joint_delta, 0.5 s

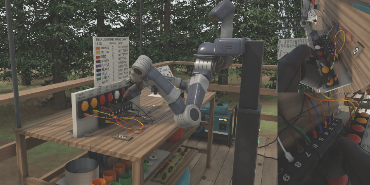R joints 15 51 -52 69 41 -51 -82, 684 -40 132, 79 -16 -59, 0 97 -26, 1, tips 16 36 124, 16 58 125, 7 45 63, -10 43 56, -22 42 51. L joints 83 53 -30 91 95 -110 -108, 401 441 286, 71 0 -71, 1 100 0, 13, tips 15 -27 124, 15 -67 126, 6 -44 74, -10 -41 66, -21 -39 59. Torso joints 646. Base. Camera -224 1534 556, 45 -87 -20, -89 -46 0

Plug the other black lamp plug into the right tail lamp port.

R500504502499504497498499t501511496i502489496m500500500r500499500l500500500 L500500500500500500500499t500500499i500500500m500500500r500500499l501501499 B500500500
